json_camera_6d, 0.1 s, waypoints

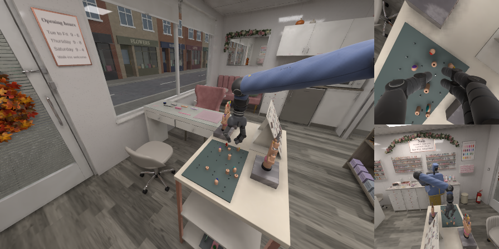R 298 100 808, 0 89 46, 100 3 -6, 20, tips 0 -22 177, 15 20 178, -15 20 178. Camera 1412, 0 -88 -47
{"arm": {"position": [0.298, 0.100, 0.808], "rotation": [0.066, -0.463, 0.884, 0.998, 0.030, -0.058], "gripper": 0.020, "thumb": [0.000, -0.022, 0.177], "index": [0.015, 0.020, 0.178], "middle": [-0.015, 0.020, 0.178]}}

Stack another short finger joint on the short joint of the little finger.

{"arm": {"position": [0.287, 0.112, 0.827], "rotation": [0.066, -0.470, 0.880, 0.998, 0.024, -0.062], "gripper": 0.019, "thumb": [0.000, -0.021, 0.177], "index": [0.015, 0.020, 0.178], "middle": [-0.015, 0.020, 0.178]}}
